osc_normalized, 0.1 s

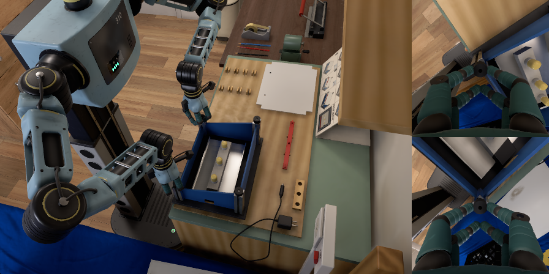R 279 -200 922, 0 0 -100, 68 -73 0, 19, tips 18 -18 131, 19 17 131, -19 7 128, -19 -7 128. L 284 77 921, 0 0 -100, 84 -55 0, 19, tips 19 17 130, 19 -17 130, -19 -5 126, -19 7 126. Base. Camera 588 -615 1793, -23 56 -79, 96 27 -9

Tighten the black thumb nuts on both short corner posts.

[-0.003, 0.029, 0.000, 0.000, 0.002, -0.337, 0.93, -0.005, -0.012, 0.008, 0.000, 0.013, 0.007, 0.000, 0.016, 0.003, 0.000, -0.014, 0.002, -0.010, 0.027, 0.000, 0.004, 0.002, -0.338, 0.93, 0.000, 0.000, 0.000, 0.000, 0.000, 0.000, 0.000, 0.000, 0.000, 0.000, 0.000, 0.000, 0.000, 0.000, 0.000]
